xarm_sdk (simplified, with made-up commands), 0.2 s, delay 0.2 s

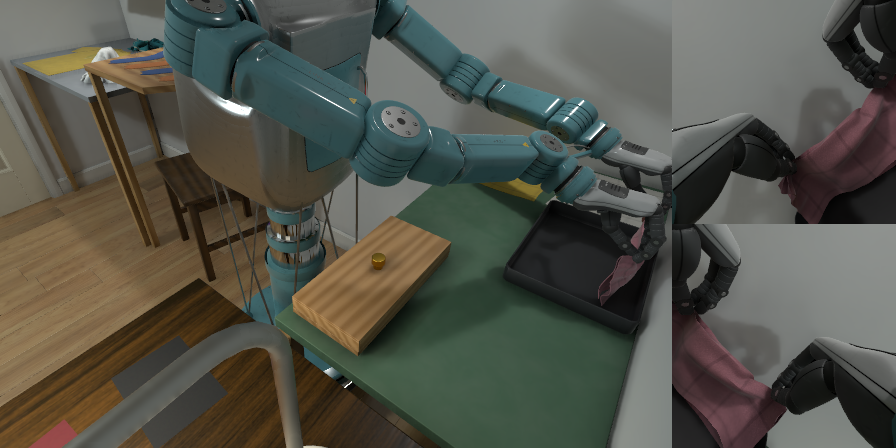R 707 24 128, 51 -6 -86, 86 -8 51, 0, tips 15 39 123, 19 48 124, 3 45 124. L 729 187 127, 51 -7 -86, -84 18 -51, 0, tips 16 -43 125, 21 -57 125, 4 -53 126. Base. Camera 554 -647 552, -43 67 -60, 84 54 -1
right.set_servo_cartesian([707.1, 23.9, 127.8, 149.4, 0.7, 84.4])
right.set_gripper_position(0)
right.move_thumb(15.4, 39.4, 122.7)
right.move_index(19.0, 48.2, 124.5)
right.move_middle(3.2, 44.5, 123.8)
left.set_servo_cartesian([728.9, 187.2, 126.9, -149.0, 1.9, -100.9])
left.set_gripper_position(0)
left.move_thumb(15.7, -42.7, 124.7)
left.move_index(20.8, -56.5, 124.8)
left.move_middle(4.2, -52.7, 125.9)
base.move(0.0, 0.0, 0.0)

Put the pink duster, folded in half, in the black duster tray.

right.set_servo_cartesian([703.6, 24.2, 104.9, 148.7, 0.8, 84.3])
right.move_thumb(17.1, 53.4, 117.3)
right.move_index(19.4, 37.2, 119.5)
right.move_middle(4.4, 40.3, 121.3)
left.set_servo_cartesian([724.4, 188.3, 104.1, -149.0, 1.9, -100.9])
left.move_thumb(17.1, -63.1, 116.3)
left.move_index(20.1, -45.6, 120.5)
left.move_middle(4.7, -44.7, 122.0)
base.move(0.1, 0.0, 0.0)
